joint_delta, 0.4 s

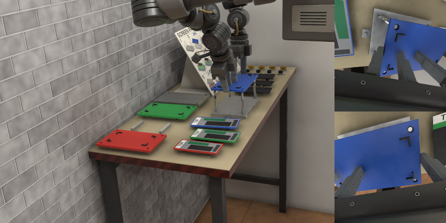R joints 89 9 -110 117 -69 -10 6, 389 -62 117, -1 6 -100, 17 -98 -6, 110. L joints 83 26 -110 129 -51 -26 11, 370 69 118, 7 -40 -91, 15 -90 40, 27. Torso joints 807. Base. Camera -315 1342 569, 56 -75 -35, -82 -57 -9

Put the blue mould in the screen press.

R450497478459528457456500 L443503482452552472419498 T499 B500500500
